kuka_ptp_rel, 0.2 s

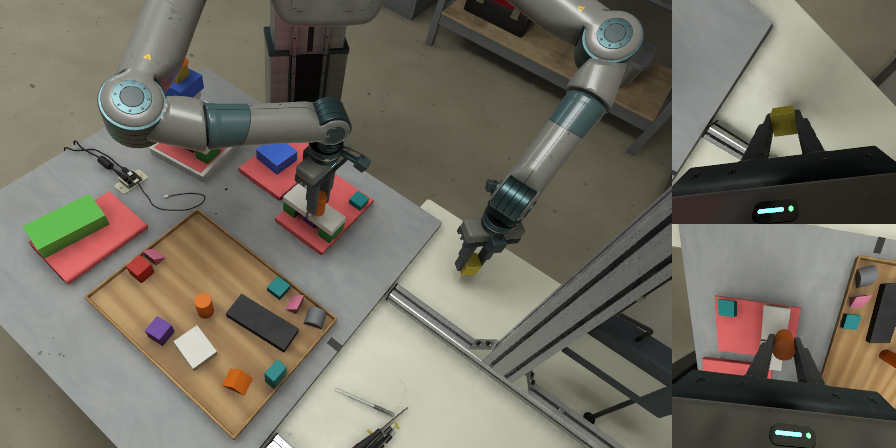R joints 72 27 -98 119 -112 84 55, 455 -72 137, 0 0 -100, 63 -77 0, 34. L joints 86 35 -124 86 -92 53 -130, 632 272 66, 1 0 -100, 5 100 0, 38. Torso joints 817. Base. Camera 1087 -263 1015, -53 21 -82, 21 97 11

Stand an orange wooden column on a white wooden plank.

R: PTP_REL {A1 -0.04, A2 -2.47, A3 -0.11, A4 -2.32, A5 0.19, A6 -0.19, A7 0.22}
R: GRIP(0.0)
L: PTP_REL {A1 0.03, A2 0.00, A3 -0.01, A4 0.05, A5 -0.02, A6 0.02, A7 0.05}
L: GRIP(0.0)
